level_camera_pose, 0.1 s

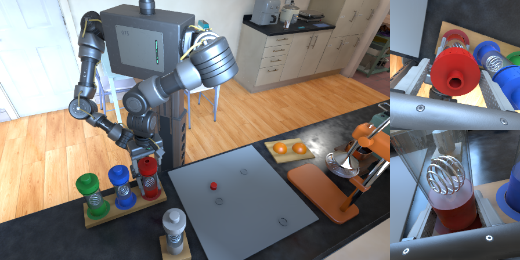R -142 793 545, 40 34 -85, -90 0 -43, 56. L -141 642 546, 0 100 0, -87 0 -49, 78. Base. Camera 835, 3 65 76, 100 -5 0
R465698386540534415410500457056 L465660386500600500413500451078 B500500500

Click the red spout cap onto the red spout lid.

R465698386540534415409500458046 L464658386500600500415500448078
